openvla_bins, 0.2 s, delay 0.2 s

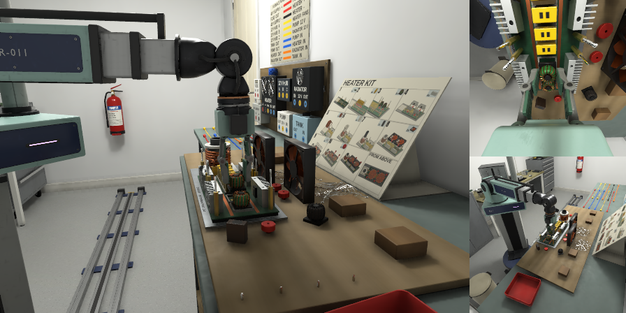R 3 37 655, 3 97 24, 98 -8 19, 32. Base. Camera 276, -3 -97 -24

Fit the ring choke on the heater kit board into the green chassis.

128 128 128 128 128 128 55 128 128 128
